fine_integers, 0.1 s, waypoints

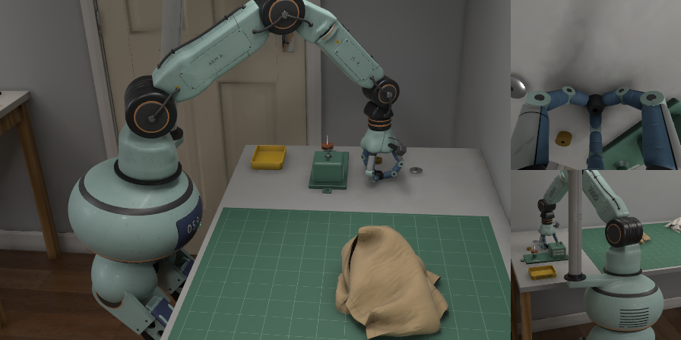R 460 291 780, 1 1 -100, -96 -28 -1, 22, tips 0 -20 132, 17 9 132, -16 9 132. Base. Camera 670 -1220 1549, -31 84 -44, 95 32 -5
46029,29119,77986,-25098,18766,-26,2187,0,-1983,13181,1650,915,13210,-1585,875,13191,0,0,0

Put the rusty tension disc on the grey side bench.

45986,29172,78063,-25099,18766,-26,2343,0,-2183,13181,1850,1015,13210,-1785,975,13191,-33,9,0
